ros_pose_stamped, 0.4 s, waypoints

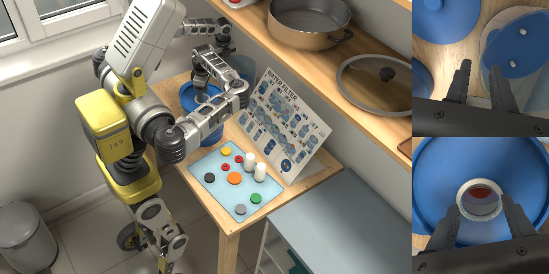R 390 128 980, 0 0 -100, -77 -64 0, 53. L 605 290 930, 0 0 -100, 99 -11 0, 25. Base. Camera -286 -911 2134, 36 55 -75, 83 -56 0
right_pose: {position: {x: 0.3902, y: 0.1281, z: 0.9801}, orientation: {x: 0.906, y: -0.422, z: 0.000, w: 0.001}}
right_gripper: {position: 0.0533}
left_pose: {position: {x: 0.6053, y: 0.2900, z: 0.9295}, orientation: {x: 0.746, y: 0.666, z: 0.000, w: 0.002}}
left_gripper: {position: 0.0248}
base: {forward: 0.0000, left: 0.0000, turn_left: 0.000}

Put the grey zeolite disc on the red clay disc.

right_pose: {position: {x: 0.3750, y: 0.0671, z: 1.0110}, orientation: {x: 0.908, y: -0.419, z: 0.001, w: 0.000}}
left_pose: {position: {x: 0.6052, y: 0.2899, z: 0.9297}, orientation: {x: 0.746, y: 0.666, z: 0.000, w: 0.002}}
base: {forward: 0.0001, left: 0.0000, turn_left: 0.000}
